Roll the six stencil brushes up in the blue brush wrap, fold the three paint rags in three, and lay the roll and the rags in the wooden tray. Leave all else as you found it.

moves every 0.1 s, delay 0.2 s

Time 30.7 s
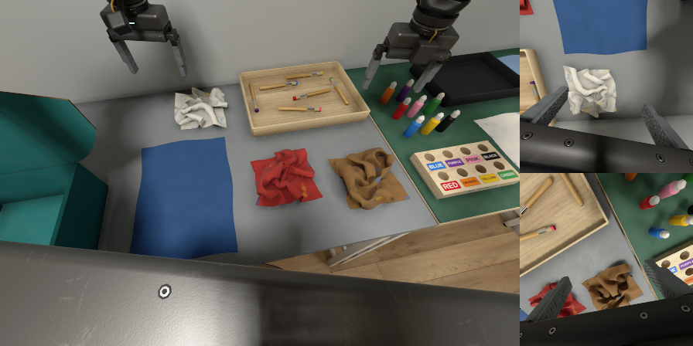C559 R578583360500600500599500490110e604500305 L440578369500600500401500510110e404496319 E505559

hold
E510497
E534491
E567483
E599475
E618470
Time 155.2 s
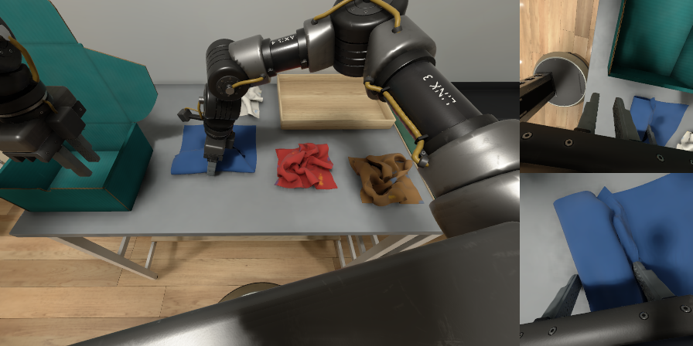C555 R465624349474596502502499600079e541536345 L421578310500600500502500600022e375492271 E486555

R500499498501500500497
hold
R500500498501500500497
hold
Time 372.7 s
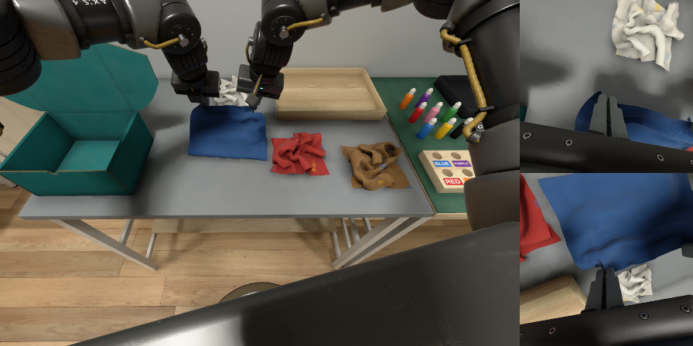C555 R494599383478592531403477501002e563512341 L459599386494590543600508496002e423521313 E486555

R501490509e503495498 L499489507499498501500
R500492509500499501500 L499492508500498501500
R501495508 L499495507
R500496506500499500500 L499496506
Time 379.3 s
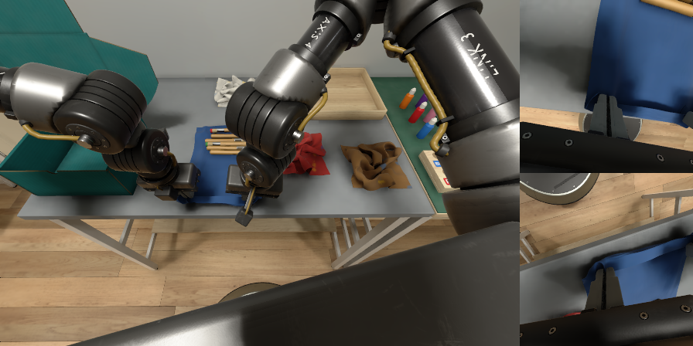C555 R491619314480596519402480502002e536515338 L455618316508598517600493494002e394525305 E486555

R500505485497499500500 L499506484497499500500
R499505485 L500505484497499500500
R499505485497499500500 L500505484497499500500
R499506486497499500500 L499506485497499500500
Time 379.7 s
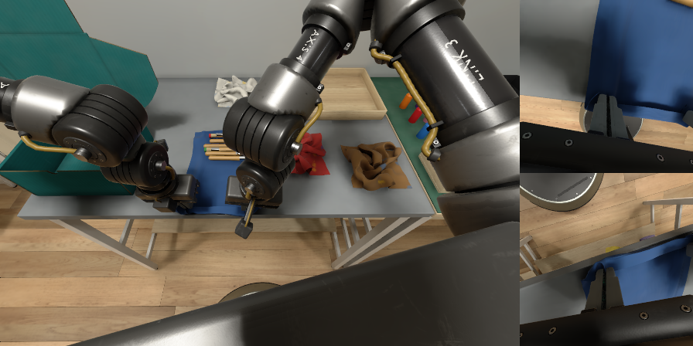C555 R491621309480597516402480502002e531516337 L455621310508599514600493495002e395527306 E486555

R499508488497499500500 L499508487
R499509490498499500500 L499509489498499500500
R500509492498499500500 L500510491498499500500
R500509494498499500500 L500509493497499500500
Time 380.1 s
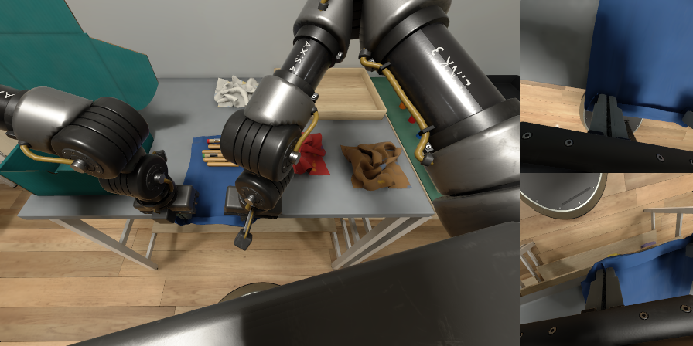C555 R490624304480597512402480501002e528520337 L454624305508599511600493496002e395529307 E486555

R500508496 L500507495
R500506497499500500500 L500505496
hold
hold
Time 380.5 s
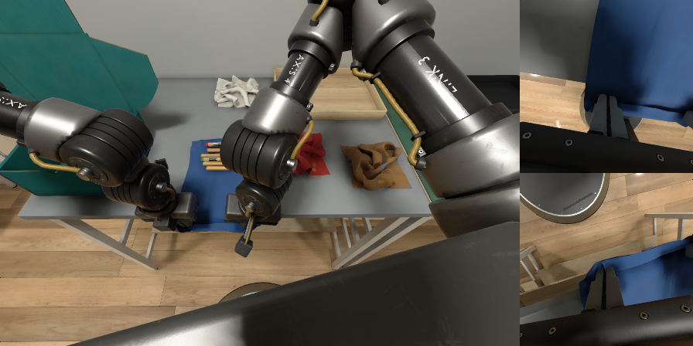C555 R490627301480597509402480500002e528523338 L454627302508599508600493497002e395532307 E486555

L500500500
hold
hold
R500500500500500500528 L500500500500500500528
hold
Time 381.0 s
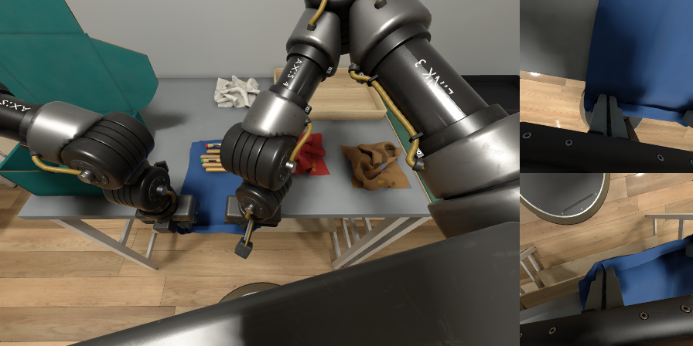C555 R490628301480598509402480501002e528524338 L454628302508599508600493497002e395533307 E486555

hold
hold
hold
hold
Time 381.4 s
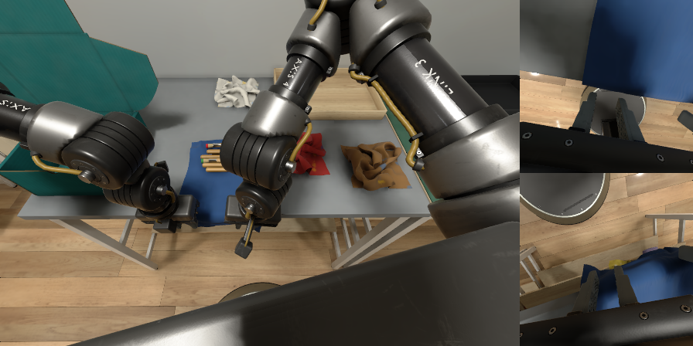C555 R490628301480598509402480501030e528524338 L454628302508599508600493497030e395533307 E486555

hold
hold
hold
hold
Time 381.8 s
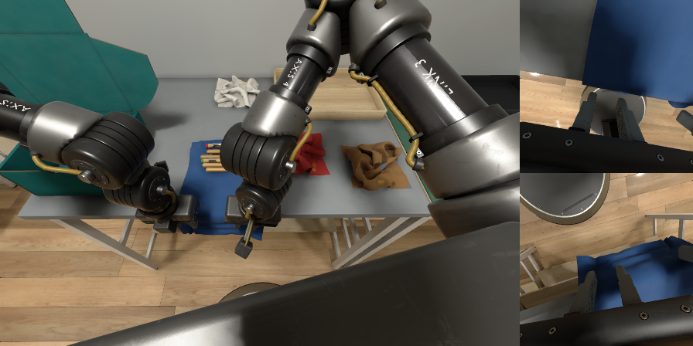C555 R490628301480598509402480501030e528524338 L454628302508599508600493497030e395533307 E486555

R500496500 L500496499
R500490499 L500490499
R500482499 L500482499e501479496
R500474498 L500474498
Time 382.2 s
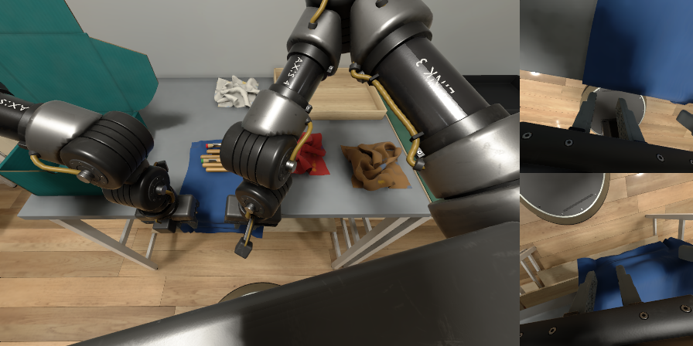C555 R490626301480598509402480501030e528522338 L454626302508599508600493497030e395531307 E486555

R500469501499502500500 L499469499
R499469506498506500500 L497467503501500500500
R498476509498508500500 L497474505
R499487506 L498487503
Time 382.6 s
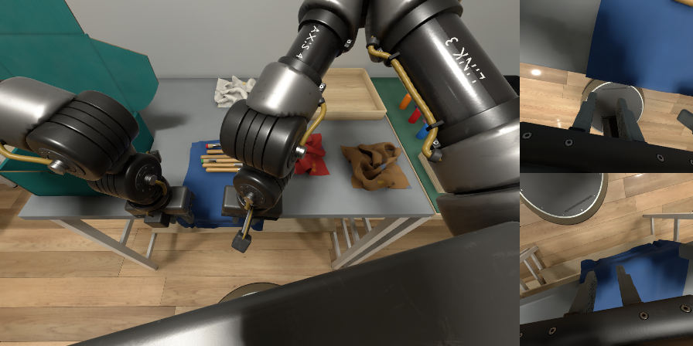C555 R490615302480598509402480504030e533511336 L454615302508599509600493497030e394520304 E486555

hold
hold
L500500500
R500500500500500500540 L500500500500500500504
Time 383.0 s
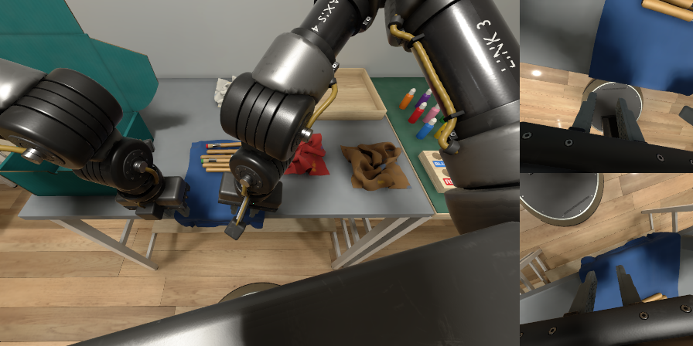C555 R490612303481598509402480509030e535508335 L453611302508599509600493497030e393517302 E486555

R499498506499504500540e505496499 L499497503
R497495515498511500540 L496493508501501499500
R496492521497516500531 L493489512502501499500
R496492523496518500500 L492489513503501499500
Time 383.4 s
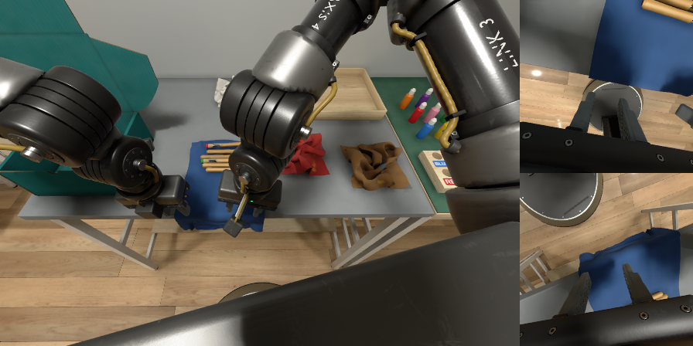C555 R489611306481598509403480515063e537507335 L452610304508599510600492497034e392516301 E486555

R496492524496518500500 L493489513503501499500
R496492524496518499500 L493489513503501499500
R496491524497517499500 L493488513502501499500
R496491523497517499500 L492488513502501499500
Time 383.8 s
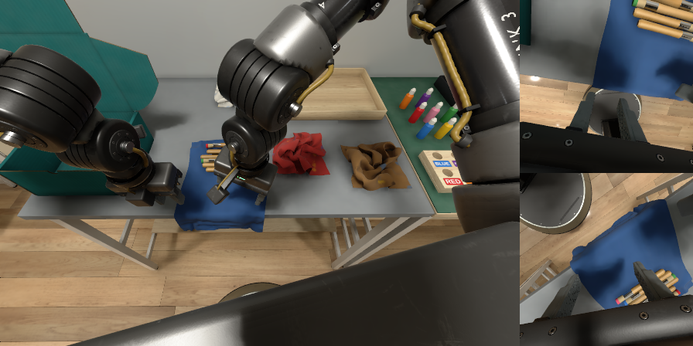C555 R487607315484598508410482540079e543506336 L449606309510599513599491495034e386514297 E486555

R496492523497518500500 L493489513502501499500
R495494523497518500500 L494490512502501499500
R495497523497518499500e500500500 L495491511502501499500
R494500522497518498500e495502500 L495492509
